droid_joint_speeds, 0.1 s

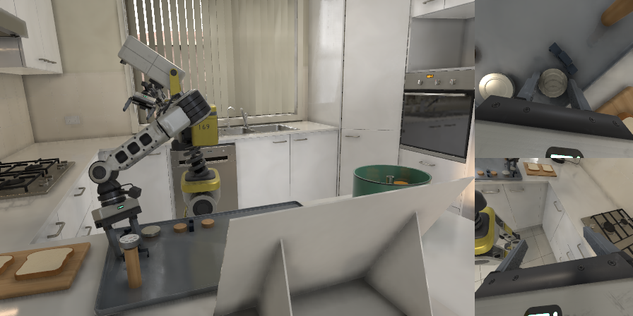R joints -9 62 59 135 -50 92 -47, 260 -256 308, 33 76 -56, 91 -11 40, 110. L joints 56 113 -88 110 -103 72 138, 164 589 21, -24 24 -94, 71 70 0, 54. Torso joints 462. Base. Camera -42 1377 430, -12 -97 -23, -99 13 -4

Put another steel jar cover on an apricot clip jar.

[0.00, 0.00, 0.00, 0.00, 0.00, 0.00, 0.00, 0.00, 0.00, 0.00, 0.00, 0.00, 0.00, 0.00, 0.00, 0.60, 0.000, 0.000, 0.000, 0.00]
